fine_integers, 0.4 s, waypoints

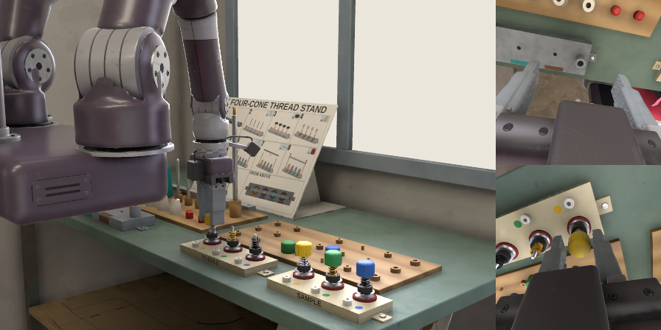R 373 39 71, -1 0 -100, 16 99 0, 36. L 396 311 190, 0 0 -100, 0 -100 0, 94. Base. Camera -360 -944 385, 63 75 -17, 76 -65 -1
37294,3885,7062,-2520,-31259,13,3636,39586,31134,18959,31402,-1,-36,9400,0,0,0

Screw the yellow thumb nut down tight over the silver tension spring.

37294,3864,7025,2020,-31240,30,0,39587,31112,18965,31409,0,-50,9400,10,3,0
